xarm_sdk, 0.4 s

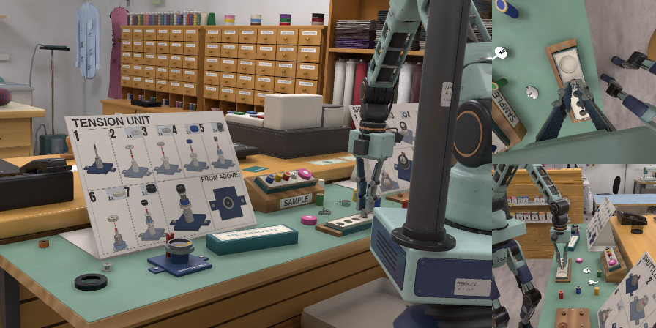R 523 76 57, 0 0 -100, -75 -67 0, 14. Base. Camera -856 411 410, 98 -2 -19, -1 -100 5
arm.set_servo_cartesian([523.5, 75.8, 56.7, -179.9, 0.1, -48.2])
arm.set_gripper_position(85)
base.move(0.0, 0.0, 0.0)

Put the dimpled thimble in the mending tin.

arm.set_servo_cartesian([523.7, 76.1, 46.6, -179.9, 0.0, -48.2])
arm.set_gripper_position(44)
